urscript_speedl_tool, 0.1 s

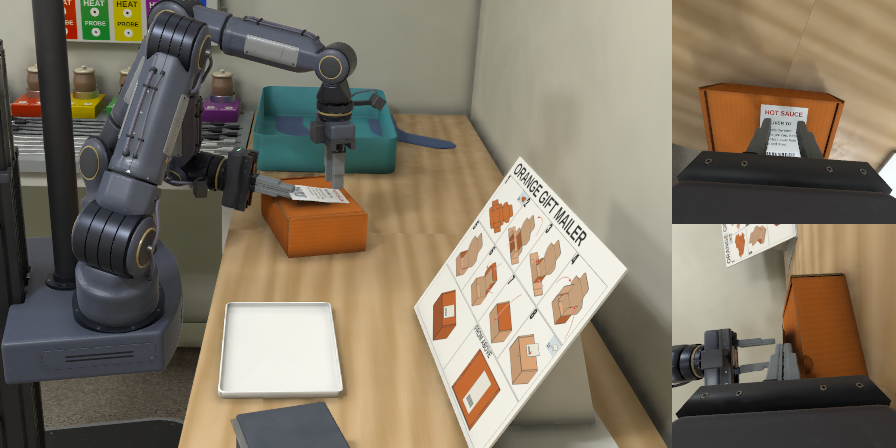R -72 580 1626, 96 14 -23, -14 99 1, 0. L 16 560 1647, 2 100 1, 30 0 -95, 36. Base. Camera 677, 1 37 93, 100 -3 0

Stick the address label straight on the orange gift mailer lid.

speedl(in_tool([0.002, -0.004, 0.003, 0.00, 0.00, 0.00]), a=5) # right
rq_move(255) # right
speedl(in_tool([-0.003, -0.005, 0.097, 0.00, 0.00, 0.00]), a=5) # left
rq_move(172) # left
set_base([0.000, 0.000, 0.00])
